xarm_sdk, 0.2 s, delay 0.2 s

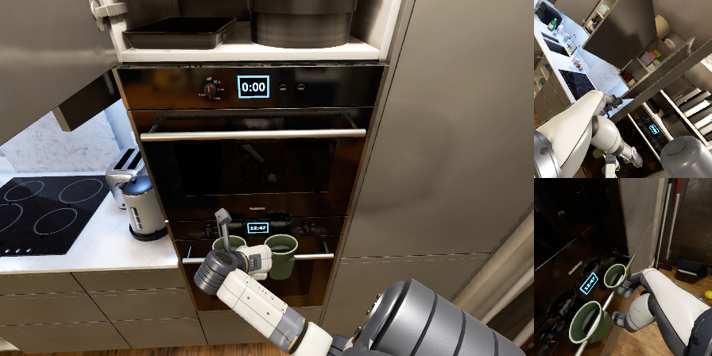R 418 -340 1140, 62 -26 -74, -55 -81 -18, 34, tips 15 22 124, 24 71 125, 6 71 125, -10 40 66, -21 39 60. L 240 118 1677, 21 -97 -11, -98 -21 2, 96, tips 15 12 123, 21 -106 124, 4 -106 125, -13 -107 122, -28 -104 102. Camera 99 -64 1707, 54 -59 -60, -74 -68 0
right.set_servo_cartesian([418.3, -339.9, 1139.6, -166.5, -40.4, -43.0])
right.set_gripper_position(302)
right.move_thumb(14.6, 22.0, 124.1)
right.move_index(24.0, 71.4, 124.9)
right.move_middle(5.9, 70.8, 124.8)
right.move_ring(-9.7, 40.2, 65.9)
right.move_little(-21.0, 39.2, 59.8)
left.set_servo_cartesian([239.9, 117.7, 1677.0, 167.6, -83.8, -65.4])
left.set_gripper_position(850)
left.move_thumb(15.0, 12.0, 123.1)
left.move_index(21.1, -105.6, 124.2)
left.move_middle(4.0, -106.2, 125.3)
left.move_ring(-12.6, -106.9, 121.5)
left.move_little(-28.1, -104.4, 102.2)

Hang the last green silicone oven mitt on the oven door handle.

right.set_servo_cartesian([400.6, -326.7, 1154.3, -166.7, -40.5, -43.0])
right.set_gripper_position(300)
right.move_thumb(14.7, 22.0, 124.1)
right.move_index(24.0, 71.5, 124.9)
right.move_middle(5.9, 70.9, 124.7)
right.move_ring(-9.8, 40.2, 65.9)
right.move_little(-21.6, 39.2, 59.2)
left.set_servo_cartesian([240.0, 117.7, 1677.0, 167.2, -83.8, -65.1])
